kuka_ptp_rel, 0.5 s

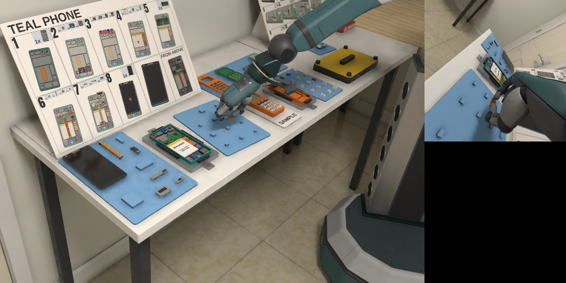R joints 67 61 66 12 -28, 348 -687 855, -22 -22 -95, 71 -71 0, 4, tips 18 33 106, 18 60 108, 6 44 67. Torso joints 628. Base. Camera 1377 -567 1507, -81 -12 -58, -20 98 7

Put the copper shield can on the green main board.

PTP_REL {A1 -0.04, A2 -2.39, A3 3.29, A4 -0.93, A5 0.03}
GRIP(2.1)
